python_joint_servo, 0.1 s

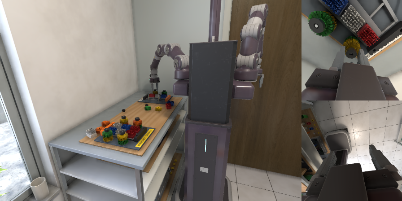R joints 20 6 28 126 0 20 -20, 307 -276 191, 0 0 -100, 0 -100 0, 94. L joints 44 57 19 58 0 46 169, 432 546 90, 0 0 -100, -55 84 -1, 37. Torso joints 784. Base. Camera -1042 -30 494, 87 37 -31, 38 -92 -5
right.servo_j([0.347, 0.107, 0.490, 2.192, 0.001, 0.353, -0.348])
right.gripper.move(0.094)
left.servo_j([0.769, 0.993, 0.338, 1.011, 0.008, 0.798, 2.946])
left.gripper.move(0.037)
torso.move(0.784)
base.move(0.000, 0.000, 0.000)

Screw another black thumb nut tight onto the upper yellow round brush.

left.servo_j([0.769, 0.995, 0.336, 1.009, 0.008, 0.800, 2.938])
left.gripper.move(0.001)
